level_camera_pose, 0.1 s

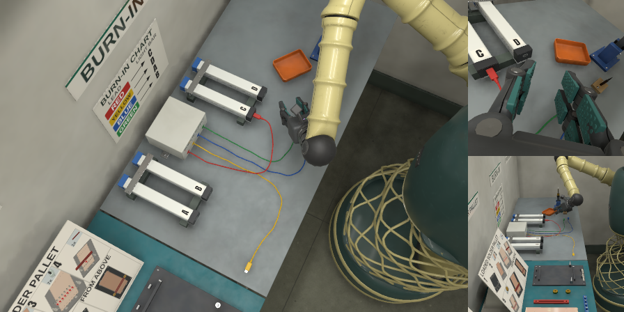R 153 1193 589, -21 58 79, 97 0 25, 40. Camera 1307, -1 94 35, 100 2 0
R538798397479558579597500525040

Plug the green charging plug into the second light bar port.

R543799398493559581600500509040
